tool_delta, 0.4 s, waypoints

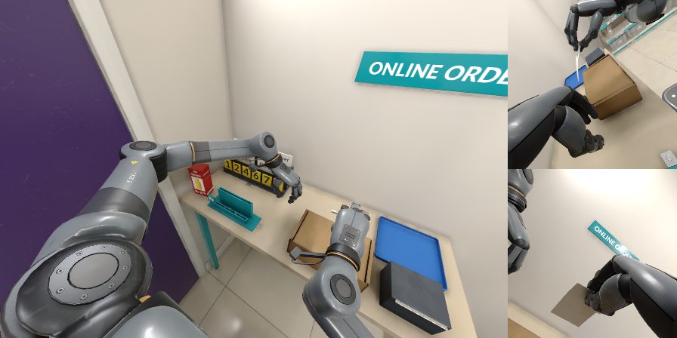R 258 393 300, 48 57 67, 32 -82 47, 0, tips 17 41 123, 24 52 124, 6 54 124, -13 48 120. L 118 473 449, 0 100 -1, -90 0 43, 30, tips 16 -23 123, 26 -70 125, 6 -70 125, -15 -71 121. Base. Camera 611, 0 60 80, 100 0 0

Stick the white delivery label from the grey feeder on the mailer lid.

R501478509500500500500t502510497i499493497m500497499r500500500 L506475502500500500499t500500500i500500500m500500500r500500500 B500500500
